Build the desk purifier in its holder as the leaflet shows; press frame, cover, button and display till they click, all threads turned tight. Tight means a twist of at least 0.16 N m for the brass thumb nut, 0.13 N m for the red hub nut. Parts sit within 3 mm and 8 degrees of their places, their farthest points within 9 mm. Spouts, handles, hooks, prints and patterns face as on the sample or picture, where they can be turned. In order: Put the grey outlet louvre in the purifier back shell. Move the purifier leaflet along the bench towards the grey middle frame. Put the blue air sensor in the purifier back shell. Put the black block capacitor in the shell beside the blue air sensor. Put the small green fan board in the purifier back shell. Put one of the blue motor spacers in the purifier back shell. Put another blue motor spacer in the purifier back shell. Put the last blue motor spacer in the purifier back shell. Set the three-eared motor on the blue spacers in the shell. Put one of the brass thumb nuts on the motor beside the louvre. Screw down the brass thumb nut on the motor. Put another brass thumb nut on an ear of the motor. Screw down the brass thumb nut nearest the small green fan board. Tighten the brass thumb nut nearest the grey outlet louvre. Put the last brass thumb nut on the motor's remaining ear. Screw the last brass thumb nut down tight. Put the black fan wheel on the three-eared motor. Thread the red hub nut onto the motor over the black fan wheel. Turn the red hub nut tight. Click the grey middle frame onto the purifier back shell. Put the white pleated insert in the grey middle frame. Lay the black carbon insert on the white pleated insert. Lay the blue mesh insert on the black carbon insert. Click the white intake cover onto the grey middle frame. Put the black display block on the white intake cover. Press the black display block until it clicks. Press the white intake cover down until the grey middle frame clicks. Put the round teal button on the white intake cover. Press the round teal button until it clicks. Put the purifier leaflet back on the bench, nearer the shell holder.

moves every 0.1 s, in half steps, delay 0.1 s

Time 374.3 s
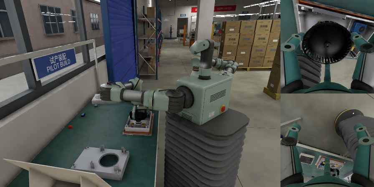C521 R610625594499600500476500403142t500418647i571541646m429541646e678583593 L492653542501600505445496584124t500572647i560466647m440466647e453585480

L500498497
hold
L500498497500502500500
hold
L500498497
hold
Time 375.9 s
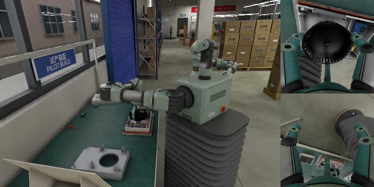C521 R610625594499600500476500403142t500418647i571541646m429541646e678583593 L491653542501600505446496584124t500572647i560466647m440466647e453586480

L500510493
L500512493
L499512494
L501512496
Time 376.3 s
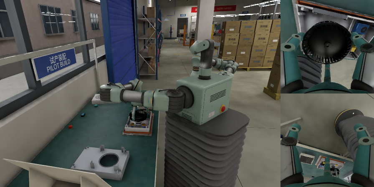C521 R610625594499600500476500403142t500418647i571541646m429541646e678583593 L491655541501600505446496584124t500572647i560466647m440466647e453587480

L500512497
L500512497
L500514497
L500514497
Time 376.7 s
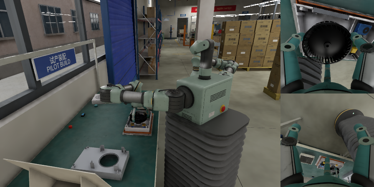C521 R610625594499600500476500403142t500418647i571541646m429541646e678583593 L491657541501600505446496584124t500572647i560466647m440466647e453588480

L500514497
L501512498
L500498497t500489501m514510502
L500496497
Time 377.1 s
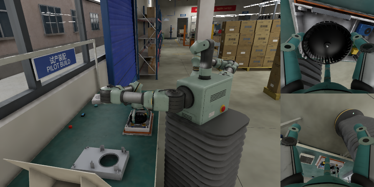C521 R610625594499600500476500403142t500418647i571541646m429541646e678583593 L491659541501600505446496584124t500572647i561466647m440466647e453589480

hold
hold
hold
hold
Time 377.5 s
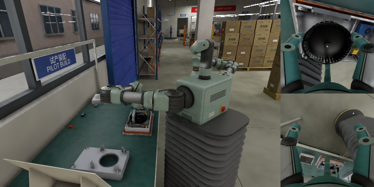C521 R610625594499600500476500403142t500418647i571541646m429541646e678583593 L491659541501600505446496584124t500572647i560466647m440467647e453589480

L501490498
L501480498
L501472498
L500470497
L500478497
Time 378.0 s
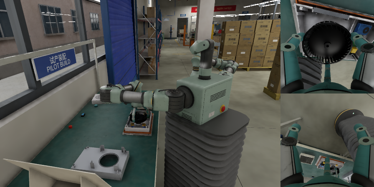C521 R610625594499600500476500403142t500418647i571541646m429541646e678583593 L491657541501600505446496584124t500572647i560466647m440467647e453588480

hold
hold
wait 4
L500500497501500498500
L501504496
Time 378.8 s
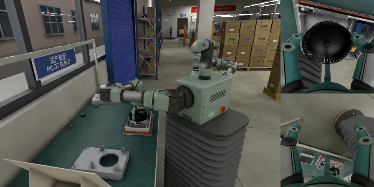C521 R610625594499600500476500403142t500418647i571541646m429541646e678583593 L491655541501600505446496584124t500572647i560466647m440467647e453587480

L501510496
L502512497
L502512497
L502512497
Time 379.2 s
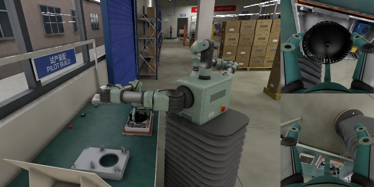C521 R610625594499600500476500403142t500418647i571541646m429541646e678583593 L491657541502600506446496584124t500572647i560466647m440467647e452588479

L500512497
L500514497
L500514497
L501514498i486510502
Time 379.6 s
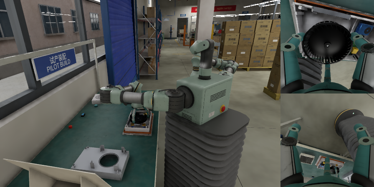C521 R610625594499600500476500403142t500418647i571541646m429541646e678583593 L491659541502600505446496584124t500572647i560466647m440467647e452589479

L501512498
L501510498
L500506497
hold
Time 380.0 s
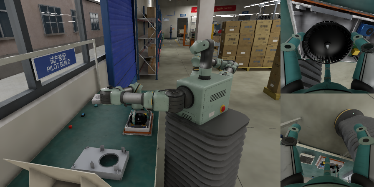C521 R610625594499600500476500403142t500418647i571541646m429541646e678583593 L491661541502600505446496584124t500572647i561467647m440467647e453591480

hold
L500500497t500492502i490506502m510507502
Lt500498501i497502501m503502501
Lt500501500i501500500m499500500
Lt500502500i502499500m498499500
Lt500503500i503498500m497498500
Lt500504500i504498500m496498500
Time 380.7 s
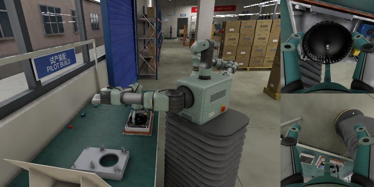C521 R610625594499600500476500403142t500418647i571541646m429541646e678583593 L491662541502600505446496584129t500575647i563466647m438466647e453591480

Li504497500m496497500
Li503497500m497497500
hold
Lt500499500
Lm500499500
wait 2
L501478496
L497458490501496498500t500496500i497501499m503502499
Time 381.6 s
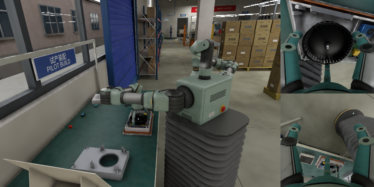C521 R610625594499600500476500403142t500418647i571541646m429541646e678583593 L491662541502600505446496584139t500578646i568462647m433461647e453591480

L491448476501482498500t500488500i490505499m510506499
L481454456501462498500t500488500i490505500
L469468432498440499500t500491500i490506500m510506500
L462480414500424497500t500495500i489506500m511506500
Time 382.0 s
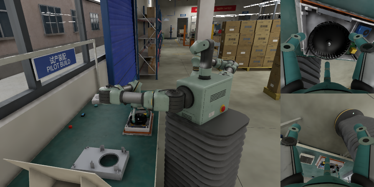C521 R610625594499600500476500403142t500418647i571541646m429541646e678583593 L491656539502600506442496581124t500570647i561465647m439465647e452588476

L456488402500416497500t500496500i490506500m511506500
L456490399500412497500t500495500i490506500m511506500
L456490399500412497500t500493500i490506500m511506500
L456488399500412497500t500492500i490506500m511506500
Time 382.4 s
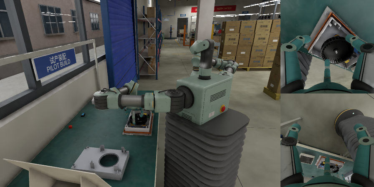C521 R610625594499600500476500403142t500418647i571541646m429541646e678583593 L484653526501600506414497551100t500562647i549472647m452472646e449589459

L456488399500412497500t500491500i490506500m511506500
L456488399500412497500t500491500i490506500m510506500
L456490399501412498500t500492500i489506500m510506500
L456490399501412498500t500489500i489506500m509505500
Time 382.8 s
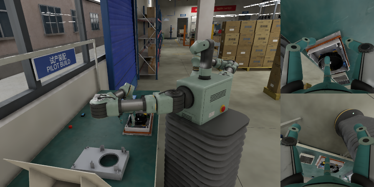C521 R610625594499600500476500403142t500418647i571541646m429541646e678583593 L476651508499600506400499497072t500550647i536479647m466480646e450591439

L456490399501412498500t500488500i495503500m504502500
L456488402501410498500t500488500i496502500m503502500
L456488402501412498500t500492500i499500500m500501500
L457488400501412498500t500498499i493504498m506504499
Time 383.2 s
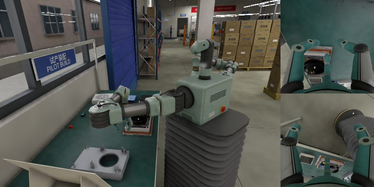C521 R609625594499600500476500403142t500418647i571541646m429541646e678583593 L469650494497600506411500455051t500538647i527484647m473484646e455591419

L457490400501412498500t500497500i499501500m501501500
L457488400503412500500t500497499i497502499m503501499
L456488402502412501500t500492499i494504498m506503498
Re499498502 L457488400502412501500t500499500i501500500m500499500e560502423
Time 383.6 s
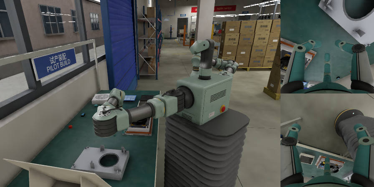C521 R609625594499600500476500403142t500418647i571541646m429541646e678583593 L461648476495600505449502414042t500532646i524486646m476486646e464590402

L457490400500412500500t500497499i497502499m504502499
L457490400502412501500t500501501i505497502m496498502
L456490402502412501500
L456490402502412501500m496498501
